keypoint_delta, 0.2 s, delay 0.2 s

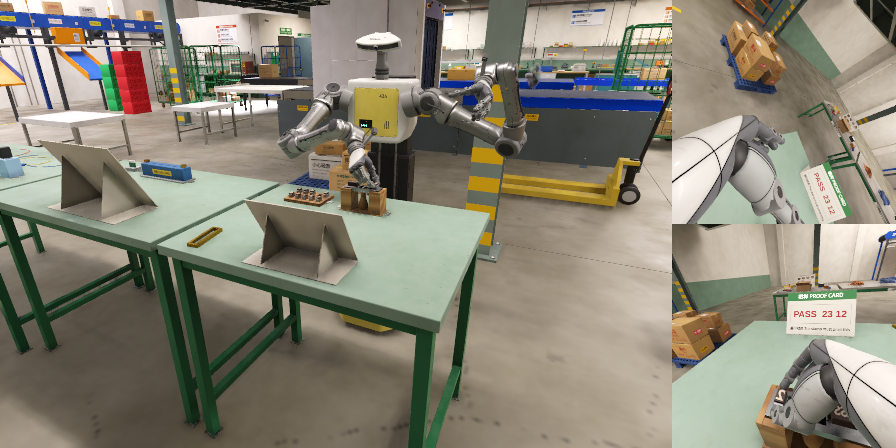R 132 430 1387, 56 77 -29, -47 0 -88, 14, tips 15 30 134, 17 70 135, 7 48 67, -11 46 60. L 428 154 1401, -88 21 -42, -47 -42 77, 104, tips 9 10 133, 25 -112 135, 6 -113 135, -11 -113 131. Base. Camera 540, -1 39 92, 100 2 0

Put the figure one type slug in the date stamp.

R500493501504500507497500492t499495500i500507500m500499506r500499505 L500500500500500500500500500 B500500500
